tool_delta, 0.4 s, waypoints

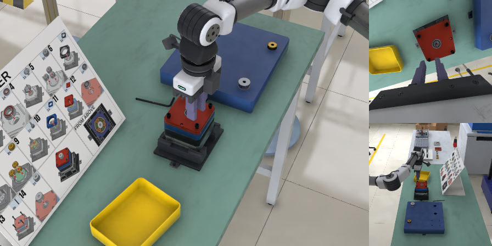R 31 873 849, 0 100 -1, 56 1 83, 24. Camera 1024, 0 73 68, 100 -1 0

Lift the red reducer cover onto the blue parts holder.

R522517500500500489563
